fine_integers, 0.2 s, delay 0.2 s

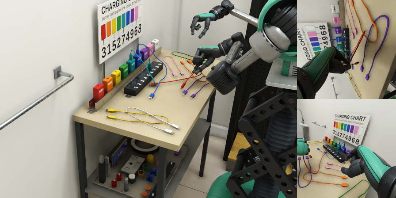R 460 -303 163, 6 62 -78, 79 45 42, 14, tips 15 27 124, 15 67 126, 6 44 74, -10 40 66, -22 39 60. L 376 -51 86, 31 70 -65, -91 40 0, 0, tips 15 -39 125, 16 -53 126, 6 -45 63, -10 -43 57, -22 -41 51. Base. Camera 1 1328 744, 34 -80 -50, -91 -42 4
46000,-30284,16270,-12362,-24720,-9005,1394,1533,2656,12416,1526,6730,12557,607,4372,7416,-979,4014,6620,-2152,3867,5978,37590,-5096,8639,-12818,19675,5920,0,1512,-3882,12547,1634,-5299,12592,642,-4462,6336,-992,-4306,5652,-2173,-4144,5129,0,0,0

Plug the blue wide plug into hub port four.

46012,-30281,16266,-12365,-24723,-9000,1391,1549,2652,12413,1504,6726,12483,609,4383,7467,-986,4015,6557,-2131,3863,5984,36972,-5147,9016,-12734,19705,5895,0,1564,-5143,12133,1816,-4153,12230,642,-4464,6328,-1011,-4289,5632,-2107,-4064,5198,-1,-2,5
